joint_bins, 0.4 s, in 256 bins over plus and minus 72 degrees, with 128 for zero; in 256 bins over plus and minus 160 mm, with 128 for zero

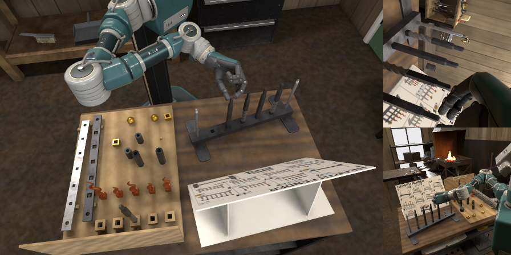R joints 98 57 -94 139 26 -77 13, 523 -138 203, 73 -51 -45, 57 82 0, 11, tips 13 31 126, 21 56 124, 4 57 124, -10 40 66, -21 39 60. Torso joints 566. Base. Camera 799 -569 823, -39 36 -85, 72 70 -4

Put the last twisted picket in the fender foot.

132 128 132 126 136 128 124 81 129 123 127 130 137 129 129 136 129 128 128 128 128 128 128 128 128 128 128
